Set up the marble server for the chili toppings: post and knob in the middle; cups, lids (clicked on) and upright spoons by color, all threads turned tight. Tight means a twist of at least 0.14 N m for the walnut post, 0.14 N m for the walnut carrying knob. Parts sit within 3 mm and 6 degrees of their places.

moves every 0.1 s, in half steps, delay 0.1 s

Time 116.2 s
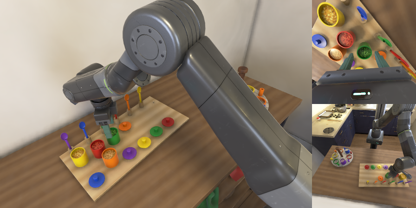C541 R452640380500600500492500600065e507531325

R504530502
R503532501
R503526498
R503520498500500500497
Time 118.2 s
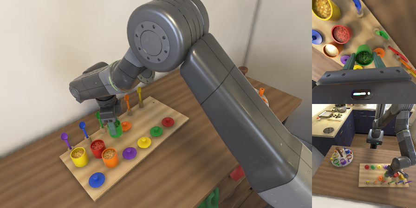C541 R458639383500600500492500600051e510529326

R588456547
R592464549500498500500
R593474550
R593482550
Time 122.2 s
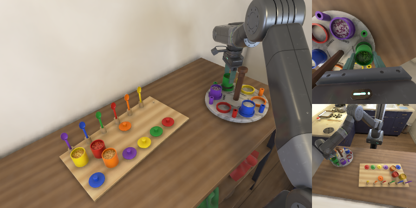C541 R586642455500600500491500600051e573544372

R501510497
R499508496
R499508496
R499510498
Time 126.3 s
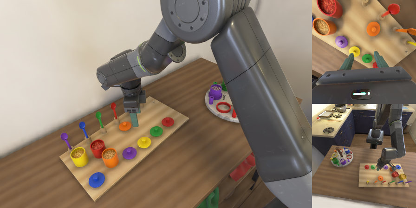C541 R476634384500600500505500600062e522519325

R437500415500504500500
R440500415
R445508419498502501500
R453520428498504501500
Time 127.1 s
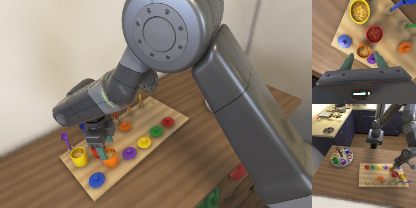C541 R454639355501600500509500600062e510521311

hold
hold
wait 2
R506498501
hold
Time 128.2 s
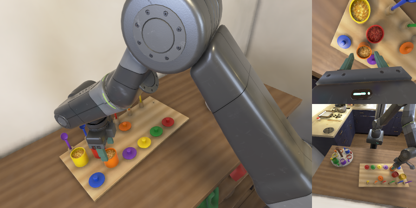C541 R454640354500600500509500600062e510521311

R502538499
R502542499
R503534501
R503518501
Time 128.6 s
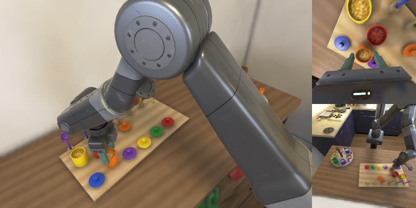C541 R454647354501600500509500600059e507525312

hold
R503498498
R503498498501500502497
R502498499
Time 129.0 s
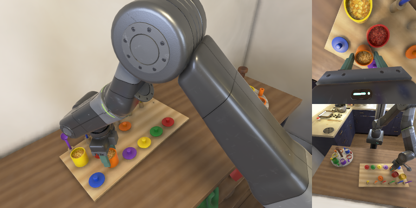C541 R454649355500600500509500600059e506526313

R502498499500500500500
hold
R503498501500500500497
hold
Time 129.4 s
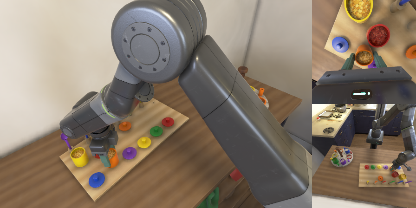C541 R454649354500600500509500600056e506526313

R502498499500500500497
R502498499
R502498499500500500497
hold
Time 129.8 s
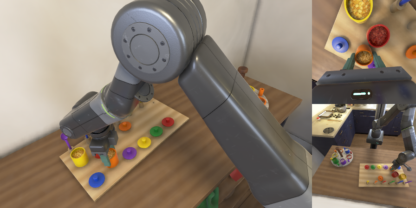C541 R454649354500600500509500600051e506526313

R503496501
R508482502
R519466504500498500500
R543450509500496500500
R567444517500494500500
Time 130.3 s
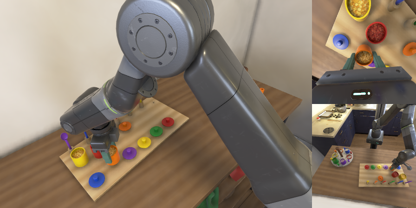C541 R457645355501600500508500600051e508523312

R588446522501492502500
R600456526500492500500
R604464528500492500500
R605470530500492500500
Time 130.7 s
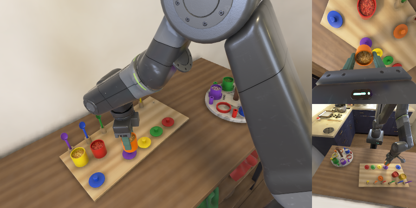C541 R476634360500600500502500600051e522513312

R606474531500492500500
R607478533499492498500
R607482536499492498500
R607486536502492499500
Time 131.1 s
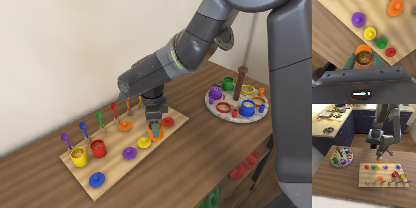C541 R499629368500600499496501600051e536506313

R606488539502492499500
R606488539500492500500
R605492540500492500500
R605496540502492499500
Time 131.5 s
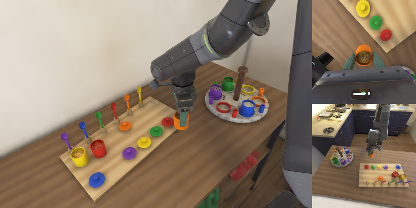C541 R522627376499600500490500599051e547503316

R604496543501492497500
R604498545499492498500
R602498546500492500500
R602498546502492499500
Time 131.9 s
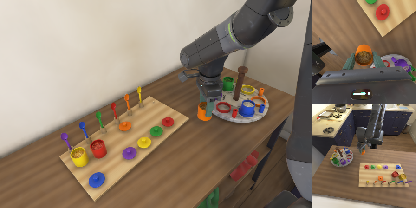C541 R545627386499600499483501599051e556502321

R602498549502492499500
R600500550502492499500
R600500550501492497500
R598498551499492498500
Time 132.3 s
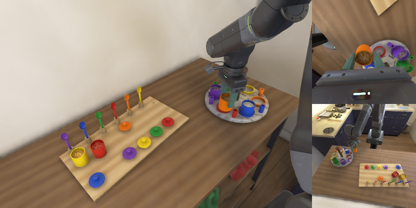C541 R567627397500600500477500597051e565504328

R598498554500492500500
R598498554502492499500
R598498554502492499500
R593500555502494499500
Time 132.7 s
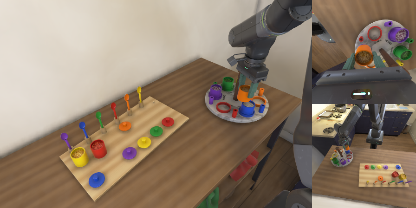C541 R589626409500600500471500596051e574509337

R587506552502494499500
R578518546500492500500
R561542536500492500500
R542560527502494499500
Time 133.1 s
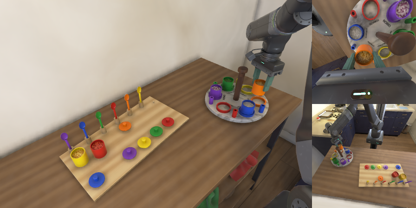C541 R608630420499600500466500594051e583516347

R523556513
R508542502502498499500
R502520499
hold
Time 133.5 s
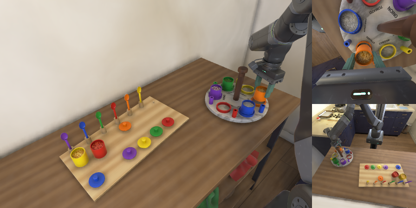C541 R612641423500600500464500593051e587524355

hold
R498498497
hold
R498502497
R498506497
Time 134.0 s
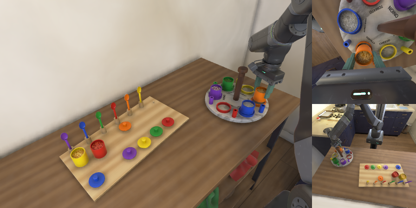C541 R612642423500600500464500593051e587524356

R498508497
R499508498
R499510498
R499510498
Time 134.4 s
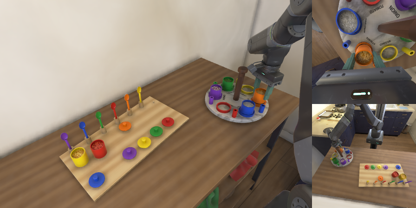C541 R612644423500600500464500593051e587525357

R499508496
R499508496
hold
R499502498500500500511
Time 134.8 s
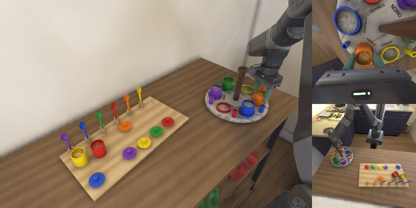C541 R612646423500600500464500593051e587526358

hold
hold
hold
hold
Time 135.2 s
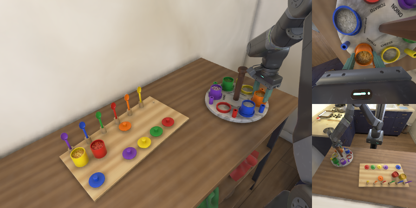C541 R612647423500600500464500593057e587527358

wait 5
R498498497
R497498495
hold
hold
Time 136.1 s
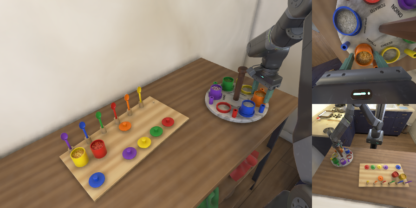C541 R612647423500600500464500593062e587526358

hold
R499482498
R498462497
R490440490500502500500
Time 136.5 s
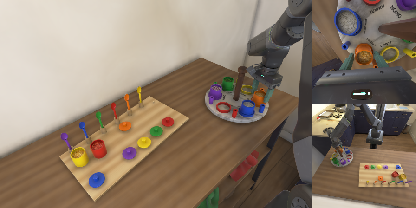C541 R612644423500600500464500593062e587526357

R478428481500504500500
R455430466500504500500
R433440451500506500500
R419456442500506500500
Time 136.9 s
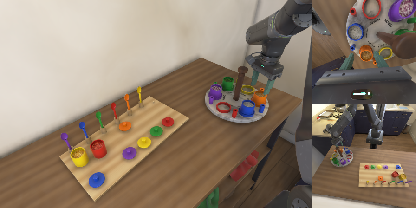C541 R604630418500600500466500594062e583517348

R411472437500506500500
R408486437500506500500
R406494441498508501500
R404498442498508501500
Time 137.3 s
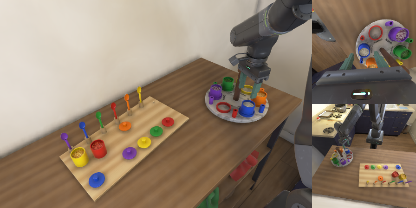C541 R585625405500600501471499596062e574508335

R403498443500506500500
R402498446500506500500
R402498449500506500500
R400500450498506501500
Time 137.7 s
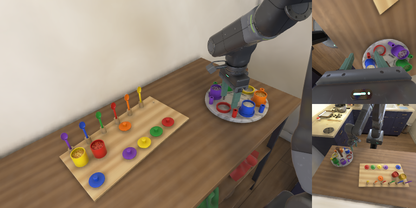C541 R563625393501600500476500597062e565503326

R400498452498506501500
R399498455501506502500
R399500458501506502500
R396500462498506501500
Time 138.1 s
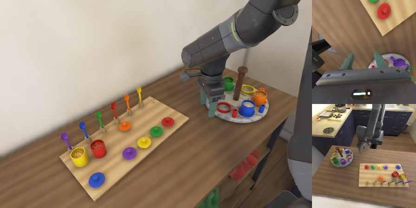C541 R541625383501600500481500598062e557502319

R395500463498506501500
R394500466501508502500
R395500467501508502500
R395502470498506501500
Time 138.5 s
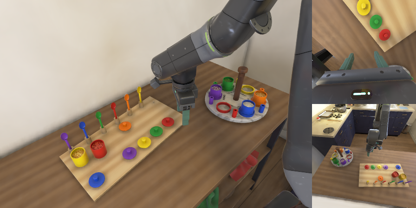C541 R518625375501600500486500599062e548502315

R393504474498506501500
R392506477501506502500
R392506477501506502500
R393508479499506503500
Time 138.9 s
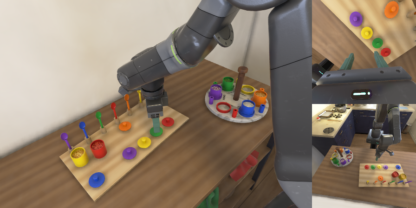C541 R494626370501600500491500600062e537506314

R393510481499506503500
R395512485500506500500
R394516487500506500500
R394518490499506503500
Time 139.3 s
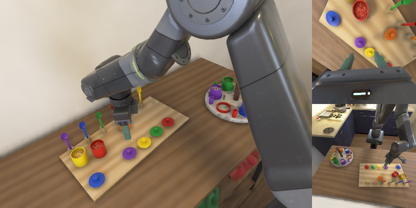C541 R470629366501600500495500600062e523513314

R395522492499506503500
R403526493501506502500
R415532496500506500500
R443532498
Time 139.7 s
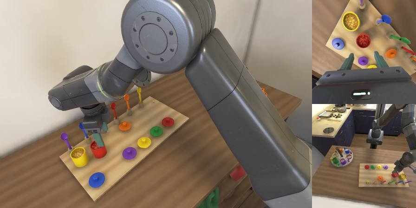C541 R447635365501600500500500600062e509524315

R473530499501502502500
R492516498
hold
hold
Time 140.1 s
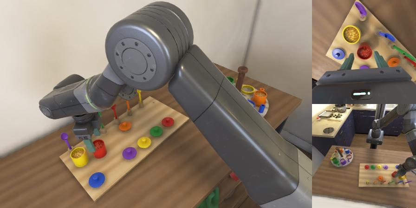C541 R441640365500600500502500600062e502531316

hold
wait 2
R506498501
R507498503
hold
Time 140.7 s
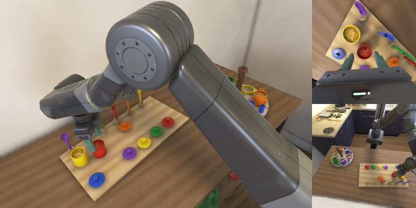C541 R441640365500600500502500600062e502531316

hold
hold
R502518499500500500497
R502536499
R502542499
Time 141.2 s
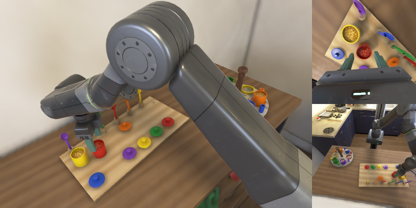C541 R441642365500600500502500600062e502532317

R503532501
R504518499
hold
R502498499
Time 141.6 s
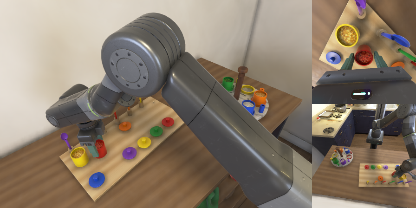C541 R441649365500600500502500600059e499535318

R502498499498500501497
hold
R503498501500500500497
hold
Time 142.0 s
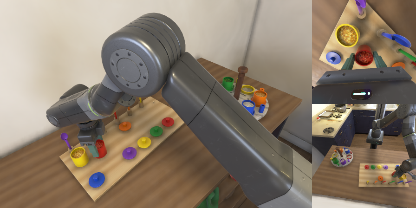C541 R441649365500600500502500600056e499535318

R502498499500500500497
hold
R503498498500500500497
hold
R504496499
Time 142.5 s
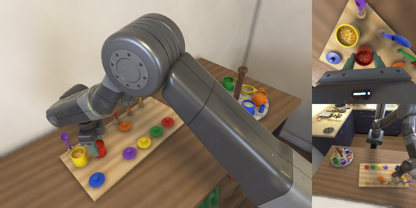C541 R441649365500600500502500600052e499535318

R509484503
R522472507
R546464517
R570462527
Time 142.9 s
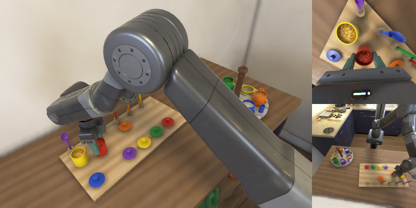C541 R443646366501600500502500600052e501533318

R587464535
R595470537500502500500
R598476537
R601482538
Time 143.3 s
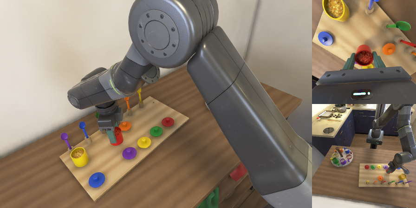C541 R461639373500600500502500600052e512524321

R602486539
R602488539
R601490538
R601490538
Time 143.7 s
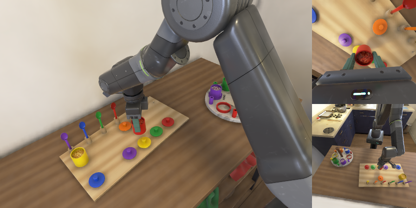C541 R483636381500600500502500600052e524517325

R601494538
R601496538500502500500
R601498538
R600496540
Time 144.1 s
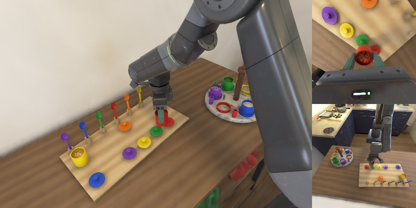C541 R505635390500600500503501600052e535514329

R601496538
R601498538
R601500538
R599500539
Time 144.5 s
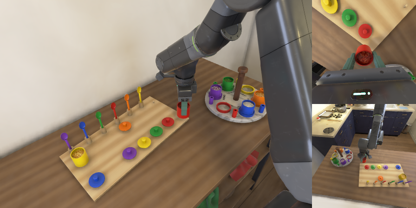C541 R527635399500600500503500600052e545513334

R599498539502502499500
R599496539
R600498536
R597500535
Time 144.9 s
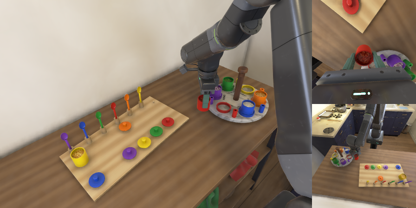C541 R549635408500600500504500600052e555513340

R590508535
R578518529
R551526518
R525526507
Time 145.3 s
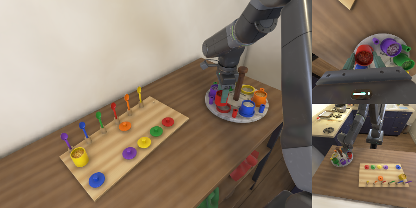C541 R568638415500600500504500600052e564517347

R507516500
hold
hold
hold
